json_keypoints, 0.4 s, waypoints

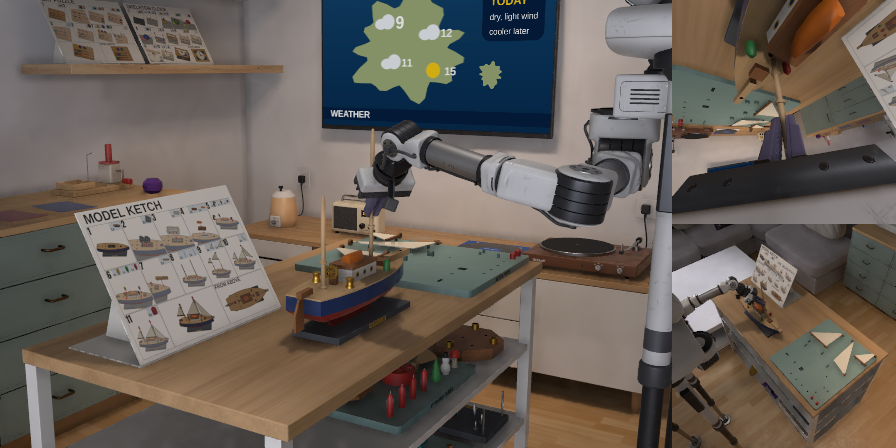R 692 216 229, 55 -44 -71, 63 78 1, 8. Base. Camera -153 1639 521, 54 -82 -19, -84 -55 0
{"arm": {"points": [626.1, 268.6, 313.6, 683.8, 205.3, 228.4, 701.1, 226.8, 228.6]}, "base": [0.0, 0.0, 0.000]}

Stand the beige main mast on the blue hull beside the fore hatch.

{"arm": {"points": [625.9, 268.5, 302.0, 685.4, 207.8, 216.7, 698.0, 223.3, 216.7]}, "base": [0.2, -0.2, 0.000]}
